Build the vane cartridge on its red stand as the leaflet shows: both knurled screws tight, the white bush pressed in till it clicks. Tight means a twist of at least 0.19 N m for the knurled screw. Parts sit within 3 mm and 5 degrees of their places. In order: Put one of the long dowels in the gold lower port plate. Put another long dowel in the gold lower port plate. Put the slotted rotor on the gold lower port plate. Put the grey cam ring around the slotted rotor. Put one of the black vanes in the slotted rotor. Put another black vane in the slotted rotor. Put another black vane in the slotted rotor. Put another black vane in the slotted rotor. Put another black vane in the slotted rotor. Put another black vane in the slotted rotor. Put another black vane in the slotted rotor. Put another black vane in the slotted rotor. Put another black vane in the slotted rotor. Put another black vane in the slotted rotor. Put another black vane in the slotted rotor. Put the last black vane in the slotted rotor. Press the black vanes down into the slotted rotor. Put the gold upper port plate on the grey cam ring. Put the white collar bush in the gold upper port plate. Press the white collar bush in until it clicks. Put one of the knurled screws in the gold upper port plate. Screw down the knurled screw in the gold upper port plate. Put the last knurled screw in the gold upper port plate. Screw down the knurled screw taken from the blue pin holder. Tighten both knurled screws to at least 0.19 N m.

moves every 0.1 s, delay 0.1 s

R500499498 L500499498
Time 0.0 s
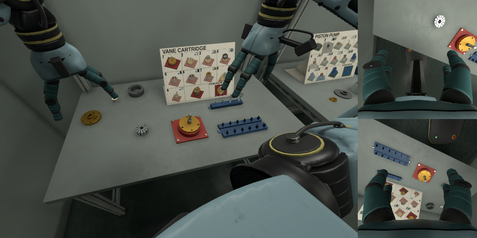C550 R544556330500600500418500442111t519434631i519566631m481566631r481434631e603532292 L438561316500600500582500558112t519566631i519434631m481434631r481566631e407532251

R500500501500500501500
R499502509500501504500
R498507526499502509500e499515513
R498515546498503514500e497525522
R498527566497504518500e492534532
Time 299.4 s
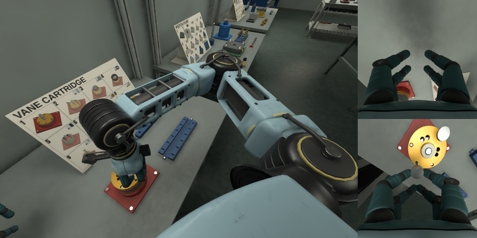C550 R467603286500600501481499598019t518482631i519518631m481504630r481493630e527554333 L386613253500600500427500569027t519522631i519478631m481478631r481522631e382554177

R501503499
R501505499
R501506500
R502507500
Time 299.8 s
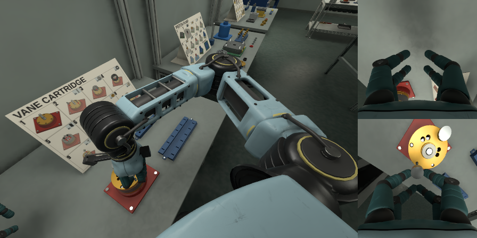C550 R467604286500600501481499598019t518482631i519518631m481504630r481493630e527554333 L386613253500600500427500569027t519522631i519478631m481478631r481522631e382554177

R502507500
R502507500
R501506500
R501506500
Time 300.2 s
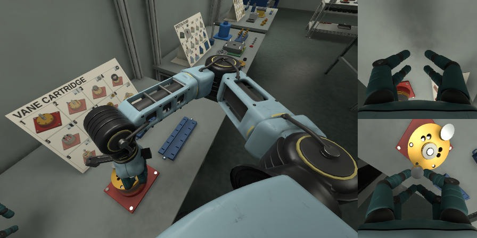C550 R468606286500600501481499598019t518482631i519518631m481504630r481493630e527555333 L386613253500600500427500569027t519522631i519478631m481478631r481522631e382554177

R501506500
R501507499
R502507499
R502507499
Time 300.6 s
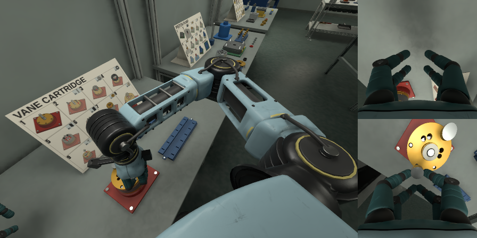C550 R467608286500600501481499598019t518482631i519518631m481504630r481493630e527556333 L386613253500600500427500569027t519522631i519478631m481478631r481522631e382554177

R501507500
R501507500
R501506500
R501506500
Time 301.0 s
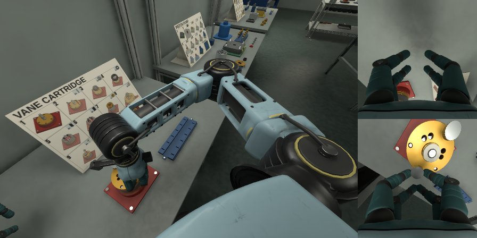C550 R467611286500600501481499598019t518482631i519518631m481504630r481493630e527558333 L386613253500600500427500569027t519522631i519478631m481478631r481522631e382554177

R501506500
R502507500
R502507499
R502505499
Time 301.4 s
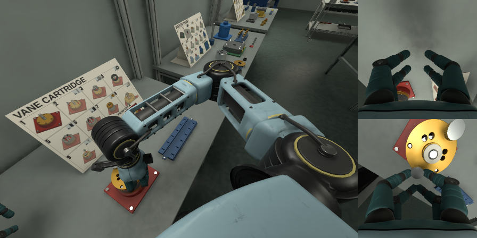C550 R467614286500600501481499598019t518482631i519518631m481504630r481493630e527559333 L386613253500600500427500569027t519522631i519478631m481478631r481522631e382554177

R501503500
hold
hold
R501500496500525500500
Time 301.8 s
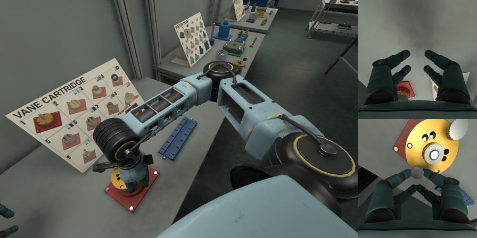C550 R467615286500600501481499598019t518482631i519518631m481504630r481493630e527560333 L386613254500600500427500569027t519522631i519478631m481478631r481522631e382554177

R501500491499549500500
R499501488499568500500
R497501488499573501500
R494500489500574500500
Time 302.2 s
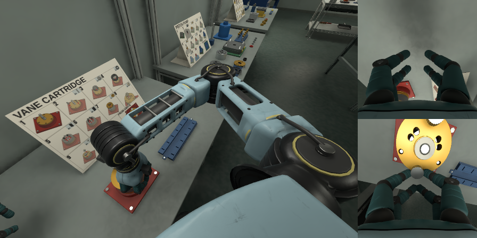C550 R467615283500600500534500594019t518482631i519517631m481504630r481493630e526561333 L386613254500600500427500569027t519522631i519478631m481478631r481522631e382554177

R493500491500571500500
R494500494500551500500
hold
hold
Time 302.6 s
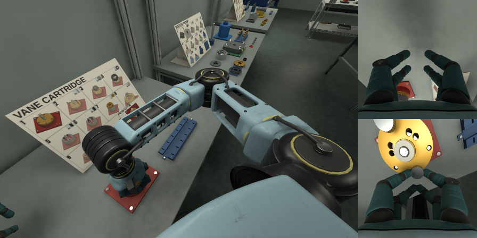C550 R465615281500600500588499547019t518482631i519517631m481504630r481493630e522563331 L386613254500600500427500569027t519522631i519478631m481478631r481522631e382554177

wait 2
Rt500508498i499487495m500489495r500511495
Rt500503499i500495498m500496498r500504498
Rt500499500i500501500m500501500r500499500
Rt500497500i500503500m500503500r500497500
Rt500495500i500505500m500505500r500495500
Rt500492500i500506500m500515500r500488500
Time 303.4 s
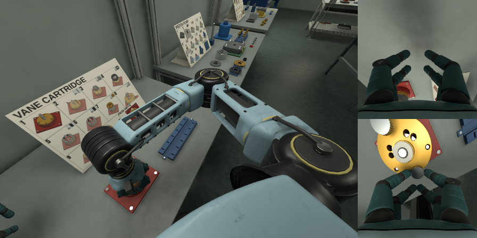C550 R465615280500600500590500543024t518480631i519520631m481507631r481491631e521563331 L386613254500600500427500569027t519522631i519478631m481478631r481522631e382554177

Rt500496500i500504500r500488500
R502500500t501501500i500499500m500512500
R502500499i500498500m500506500r500495500
R505500494
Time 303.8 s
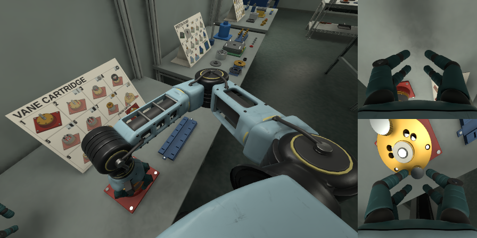C550 R465615280500600500590500543031t518476631i519524631m481520631r481480631e522564331 L386613254500600500427500569027t519522631i519478631m481478631r481522631e382554177

R507500488t500501500
R510500482
R510500481e492497497
R508499486e495499498
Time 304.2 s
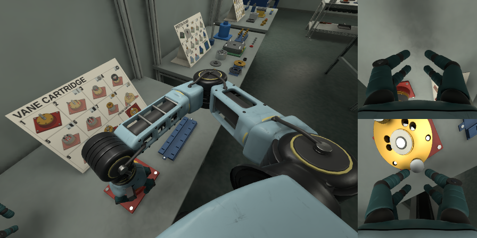C550 R467615276500600500590500543028t519478631i519522631m481522631r481478631e521564331 L386613254500600500427500569027t519522631i519478631m481478631r481522631e382554177

R505499493e498499499
hold
hold
hold
R509499502500484500500t500505500i500495500m500495500r500504500
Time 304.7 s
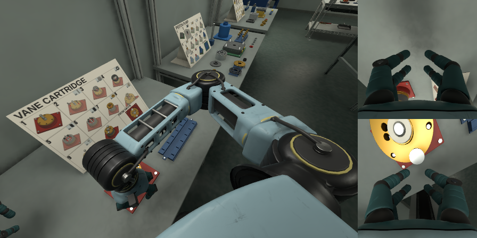C550 R468616274500600500590500543028t519478631i519522631m481522631r481478631e519564330 L386614254500600500427500569027t519522631i519478631m481478631r481522631e382554177

R516498505500468500500
R520498510500455500500t500505500i500495500
R519498514500454500500t500505500i500495500m500495500r500504500
R515499517500466500500t500505500i500495500m500495500r500504500
